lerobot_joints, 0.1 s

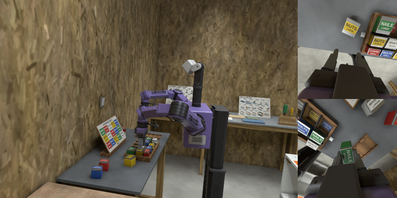R joints 134 68 56 118 -38 -109 38, 433 -292 174, 0 -1 -100, 68 -74 1, 34. L joints 147 57 39 129 -41 -88 73, 389 223 141, 0 0 -100, -15 -99 0, 56. Torso joints 741. Base. Camera 232 1721 682, 8 -98 -16, -99 -9 5
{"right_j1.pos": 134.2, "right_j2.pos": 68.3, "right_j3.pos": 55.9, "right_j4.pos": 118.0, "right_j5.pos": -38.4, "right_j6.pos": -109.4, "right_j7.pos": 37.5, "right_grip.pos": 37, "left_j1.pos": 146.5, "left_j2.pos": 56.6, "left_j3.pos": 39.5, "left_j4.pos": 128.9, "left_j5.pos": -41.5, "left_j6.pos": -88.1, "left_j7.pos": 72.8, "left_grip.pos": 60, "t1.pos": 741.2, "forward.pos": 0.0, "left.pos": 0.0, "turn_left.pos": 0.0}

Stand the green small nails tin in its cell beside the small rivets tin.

{"right_j1.pos": 133.2, "right_j2.pos": 60.7, "right_j3.pos": 59.8, "right_j4.pos": 126.3, "right_j5.pos": -36.7, "right_j6.pos": -103.1, "right_j7.pos": 33.2, "right_grip.pos": 27, "left_j1.pos": 146.6, "left_j2.pos": 56.7, "left_j3.pos": 39.5, "left_j4.pos": 129.0, "left_j5.pos": -41.5, "left_j6.pos": -88.1, "left_j7.pos": 72.8, "left_grip.pos": 60, "t1.pos": 741.2, "forward.pos": 0.0, "left.pos": 0.0, "turn_left.pos": 0.0}
